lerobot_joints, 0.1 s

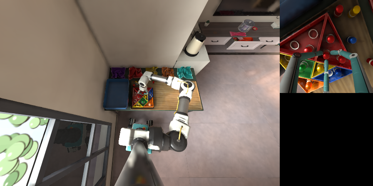R joints 87 22 -104 91 -96 74 -56, 487 15 778, 0 0 -100, 60 -80 0, 31, tips 0 -21 199, 19 11 200, -19 11 199. Torso joints 331. Base. Camera 78 1 1830, 36 4 -93, 11 -99 0
{"j1.pos": 86.9, "j2.pos": 21.5, "j3.pos": -104.0, "j4.pos": 90.5, "j5.pos": -96.4, "j6.pos": 74.0, "j7.pos": -56.1, "grip.pos": 17, "thumb_x.pos": 0.0, "thumb_y.pos": -21.3, "thumb_z.pos": 199.1, "index_x.pos": 19.3, "index_y.pos": 11.3, "index_z.pos": 199.8, "middle_x.pos": -18.6, "middle_y.pos": 10.6, "middle_z.pos": 199.1, "t1.pos": 331.3, "forward.pos": 0.0, "left.pos": 0.0, "turn_left.pos": 0.0}

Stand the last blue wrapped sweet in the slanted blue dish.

{"j1.pos": 88.6, "j2.pos": 22.0, "j3.pos": -103.0, "j4.pos": 91.5, "j5.pos": -95.0, "j6.pos": 75.7, "j7.pos": -56.1, "grip.pos": 17, "thumb_x.pos": 0.0, "thumb_y.pos": -21.5, "thumb_z.pos": 199.1, "index_x.pos": 19.1, "index_y.pos": 11.3, "index_z.pos": 199.8, "middle_x.pos": -18.1, "middle_y.pos": 10.5, "middle_z.pos": 199.0, "t1.pos": 331.3, "forward.pos": 0.1, "left.pos": -0.2, "turn_left.pos": 0.0}
